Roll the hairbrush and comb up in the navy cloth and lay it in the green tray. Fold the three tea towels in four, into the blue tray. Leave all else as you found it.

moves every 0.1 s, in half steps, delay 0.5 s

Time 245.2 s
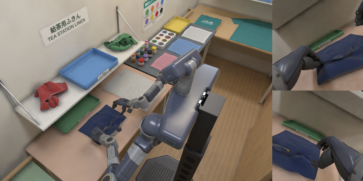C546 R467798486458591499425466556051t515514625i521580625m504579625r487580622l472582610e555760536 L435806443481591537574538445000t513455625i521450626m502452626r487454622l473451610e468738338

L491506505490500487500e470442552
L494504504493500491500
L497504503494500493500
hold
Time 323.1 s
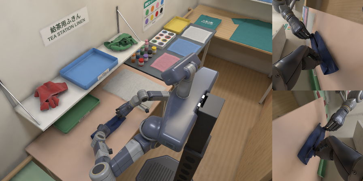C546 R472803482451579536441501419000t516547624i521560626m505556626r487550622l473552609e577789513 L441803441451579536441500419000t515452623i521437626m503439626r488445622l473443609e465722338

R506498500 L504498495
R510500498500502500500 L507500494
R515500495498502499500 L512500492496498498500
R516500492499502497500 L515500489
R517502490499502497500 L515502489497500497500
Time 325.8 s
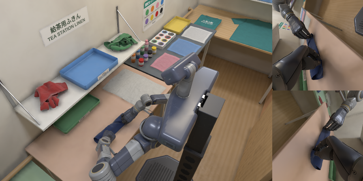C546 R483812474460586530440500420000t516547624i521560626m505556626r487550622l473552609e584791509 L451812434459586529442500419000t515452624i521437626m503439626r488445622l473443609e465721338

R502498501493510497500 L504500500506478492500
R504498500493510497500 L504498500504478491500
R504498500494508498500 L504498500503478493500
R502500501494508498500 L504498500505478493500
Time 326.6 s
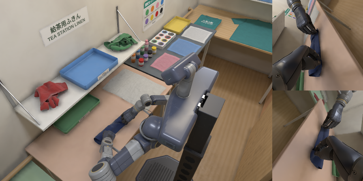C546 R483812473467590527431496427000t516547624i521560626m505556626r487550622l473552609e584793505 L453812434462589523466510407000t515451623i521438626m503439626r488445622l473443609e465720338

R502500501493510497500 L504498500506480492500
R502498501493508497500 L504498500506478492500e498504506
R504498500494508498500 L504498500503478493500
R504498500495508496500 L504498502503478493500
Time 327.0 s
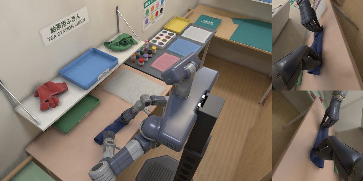C546 R483812473471592525426495433000t516547624i521560626m505556626r487550622l473552609e584794501 L453813434464591520483515403000t515451623i521438625m503439626r488445622l473443609e465720338

R502500501493510495500 L504500502506478492500
R503500499493510497500 L504500500506478492500
R504500500494508498500 L505500498504480491500
R504498500494508498500 L506500500503480493500
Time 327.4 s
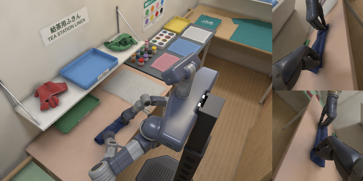C546 R484812473474594522422493438000t516547624i521560626m505556626r487550622l473552609e584796499 L454812433467593518500519402000t515451623i522438625m503439626r488445622l473443609e464720339

R504500500493510497500 L506498502505478493500
R503500499493510497500 L504498502506478492500
R503498499493508497500 L504500500504480491500
R503498499495508496500 L504500500504480491500
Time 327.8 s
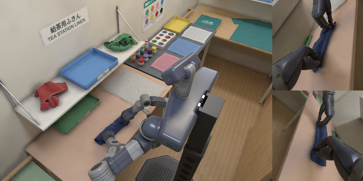C546 R484813472479596518417493444000t516547624i521560626m505556626r487550622l473552609e583796495 L455813433472594516519522404000t515451623i522438625m503440626r488445622l473443609e464722339

R504500500495508496500 L504500500506480492500
R504500500494508498500 L504498500505480493500e498512504
R504498502494508498500 L504498500502482494500
R502500501496506498500 L504500502502488496500
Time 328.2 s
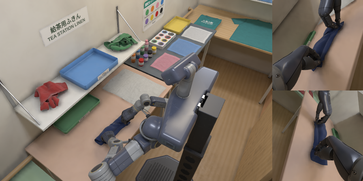C546 R484812472482597515414492450000t516547624i521560626m504556626r487550622l473552609e583797493 L455813434475596515534524409000t515451623i522438625m503440626r488445622l473443609e464725339

R503500499498504499500 L504500502502492496500
hold
hold
hold
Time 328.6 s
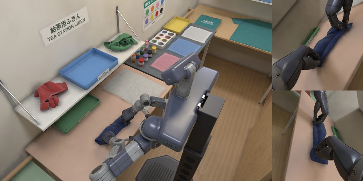C546 R485812472486598511411492456000t516547624i521560626m504556626r487550622l473552609e583797490 L456813434478597515550524417000t515451623i522438625m503440626r488445622l473443609e464727339

hold
R504500502
R503502503 L499500502
hold
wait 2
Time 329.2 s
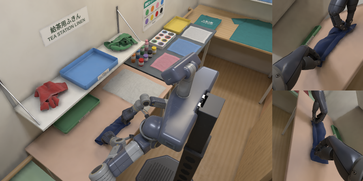C546 R485813472486598511410492457000t516547624i521560626m504556626r487550622l473552609e583797490 L456813434479597515552524418000t515451623i522438625m503440626r488445622l473443609e464728339

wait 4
R504502502 L503502499
R504504502 L503504497
R506506502 L502506496
R506506502 L502506496
R503504503
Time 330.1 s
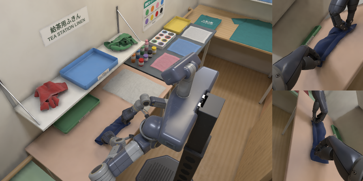C546 R485813472486598511410492457000t516547624i521560626m504556626r487550622l473552609e583797490 L456813434479597515552524418000t515451623i522438625m503440626r488445622l473443609e464728339

L503502499
hold
hold
Rt502524489 L501500498t503480490
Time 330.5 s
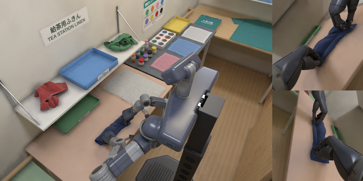C546 R485814472486598511410492457000t516547624i521560626m504556626r487550622l473552609e584796493 L456814433479597515552524418000t515450623i522438625m503440626r488445622l473443609e465729339

R503498503t501514493i500489496m500495497r500504500l499504500 L500500496t502489495i499510497m501505498r500498500l499497500
R505498504t500496498i500498498m500503498r500511500l499510500 Lt501507500i499503499m501499499r500493500l499492500
Rt499483500i500505499m500508499r501510500l499514500 L500498496t500520502i499498500m501495500r500492500l499490500
R505498504t499482500i500507500m500508499r500511500l500508500 Lt500521501i499496500m500494500r500492500l500492500
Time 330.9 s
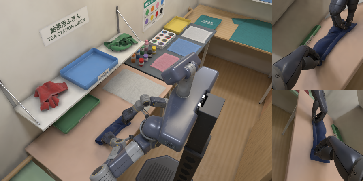C546 R485814472486598511410492457000t516547624i521560626m504556626r487550622l473552609e584796493 L456814433479597515552524418000t515450623i522438625m503440626r488445622l473443609e465730339

Rt499485501i500507501r500507500l501507500 L503496497l501496500
R504498502t500494500i500502500 L503498497i500498500
R504498502t500499500 L502498496t500502500
R504498502
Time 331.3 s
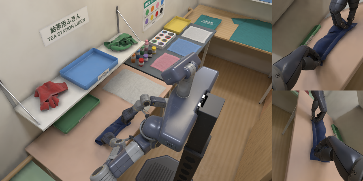C546 R485814473486598511410492457003t516541623i521559625m504560625r487559622l472561609e584796494 L456814432479597515552524418004t515458624i521438625m504439625r488439622l472436609e465729338

Lt500499500
hold
hold
Le509512493
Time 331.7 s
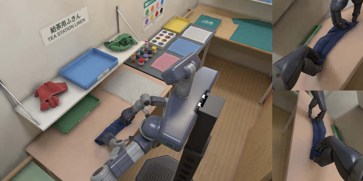C546 R486814474486598511410492457023t515528624i521565625m504566625r487566622l473568609e584796494 L455814431479597515552524418023t515472624i521434625m504435625r488434622l473432609e466729337

Le529534477
Le543548468
Le547550470
Le547548474
L504500502e548550479
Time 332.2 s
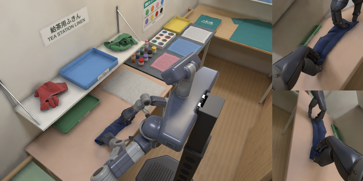C546 R486814474486598511410492457022t515528624i521565625m504566625r487566622l473568609e585796495 L455814432479597515552524418022t515472624i521434625m504435625r488434622l473432609e467730336

Le549548481
R502498501 L502498501e544542488
R502490501 L501488498e525518493
R504480502 L501478498
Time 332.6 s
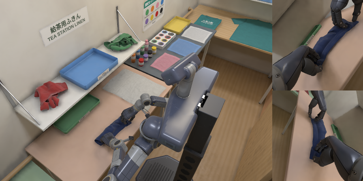C546 R486814474486598511410492457022t515528624i521565625m504566625r487566622l473568609e584796494 L455814431479597515552524418022t515472624i521434625m504435625r488434622l473432609e477740329

R505468504e487506475 L501468498
R506462507500498500500 L501462498501500498500
R511458509504490502500 L501462498501494492500
R516458513507482503500 L500468500502486486500
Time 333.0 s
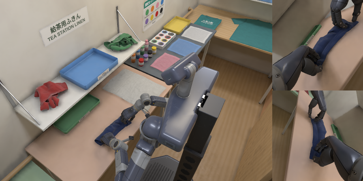C546 R486812474486598511410492457022t515528624i521565625m504566625r487566622l473568609e584797493 L455812431479597515552524418022t515472624i521434625m504435625r488434622l473432609e485748327

R519460517509480504500 L498472504501486483500
R523464518507480503500 L498476506501486483500
R526468521508480501500 L498478506502486486500
R529470523508480501500 L498482504502488486500
